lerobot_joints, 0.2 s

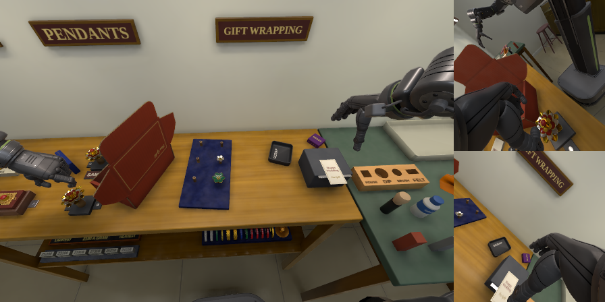R joints 142 85 -128 132 -105 72 -131, 435 -312 257, 0 0 -100, 100 0 0, 81, tips 13 -10 103, 18 89 104, 3 90 105, -11 90 102, -24 88 86. L joints 93 76 -107 84 130 -79 -97, 435 400 117, 0 0 -100, 11 99 0, 30, tips 12 -10 91, 13 -68 92, 5 -36 62, -8 -33 55, -18 -33 50. Torso joints 751. Base. Camera 131 -7 568, 65 -6 -76, -9 -100 0
{"right_j1.pos": 141.7, "right_j2.pos": 84.6, "right_j3.pos": -127.7, "right_j4.pos": 131.7, "right_j5.pos": -104.8, "right_j6.pos": 72.0, "right_j7.pos": -131.0, "right_grip.pos": 100, "right_thumb_x.pos": 12.5, "right_thumb_y.pos": -10.3, "right_thumb_z.pos": 103.3, "right_index_x.pos": 17.8, "right_index_y.pos": 89.0, "right_index_z.pos": 104.3, "right_middle_x.pos": 3.3, "right_middle_y.pos": 89.6, "right_middle_z.pos": 105.3, "right_ring_x.pos": -10.5, "right_ring_y.pos": 89.9, "right_ring_z.pos": 102.2, "right_little_x.pos": -23.7, "right_little_y.pos": 87.8, "right_little_z.pos": 85.8, "left_j1.pos": 93.4, "left_j2.pos": 76.3, "left_j3.pos": -106.5, "left_j4.pos": 83.7, "left_j5.pos": 130.2, "left_j6.pos": -79.1, "left_j7.pos": -97.2, "left_grip.pos": 37, "left_thumb_x.pos": 12.3, "left_thumb_y.pos": -9.9, "left_thumb_z.pos": 90.8, "left_index_x.pos": 12.8, "left_index_y.pos": -68.3, "left_index_z.pos": 91.9, "left_middle_x.pos": 5.5, "left_middle_y.pos": -36.3, "left_middle_z.pos": 62.3, "left_ring_x.pos": -8.2, "left_ring_y.pos": -33.4, "left_ring_z.pos": 55.2, "left_little_x.pos": -18.0, "left_little_y.pos": -32.9, "left_little_z.pos": 49.8, "t1.pos": 751.3, "forward.pos": 0.0, "left.pos": 0.0, "turn_left.pos": 0.0}

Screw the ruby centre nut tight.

{"right_j1.pos": 141.7, "right_j2.pos": 84.6, "right_j3.pos": -127.7, "right_j4.pos": 131.7, "right_j5.pos": -104.8, "right_j6.pos": 72.0, "right_j7.pos": -131.0, "right_grip.pos": 100, "right_thumb_x.pos": 12.5, "right_thumb_y.pos": -10.3, "right_thumb_z.pos": 103.3, "right_index_x.pos": 17.8, "right_index_y.pos": 89.0, "right_index_z.pos": 104.3, "right_middle_x.pos": 3.3, "right_middle_y.pos": 89.6, "right_middle_z.pos": 105.3, "right_ring_x.pos": -10.6, "right_ring_y.pos": 89.9, "right_ring_z.pos": 102.2, "right_little_x.pos": -23.7, "right_little_y.pos": 87.8, "right_little_z.pos": 85.8, "left_j1.pos": 97.6, "left_j2.pos": 83.5, "left_j3.pos": -104.0, "left_j4.pos": 94.5, "left_j5.pos": 127.2, "left_j6.pos": -75.0, "left_j7.pos": -80.6, "left_grip.pos": 37, "left_thumb_x.pos": 12.5, "left_thumb_y.pos": -9.7, "left_thumb_z.pos": 90.7, "left_index_x.pos": 12.3, "left_index_y.pos": -68.4, "left_index_z.pos": 91.8, "left_middle_x.pos": 5.5, "left_middle_y.pos": -36.3, "left_middle_z.pos": 61.8, "left_ring_x.pos": -8.3, "left_ring_y.pos": -33.5, "left_ring_z.pos": 54.4, "left_little_x.pos": -18.3, "left_little_y.pos": -33.1, "left_little_z.pos": 49.2, "t1.pos": 751.3, "forward.pos": 0.0, "left.pos": 0.0, "turn_left.pos": 0.0}
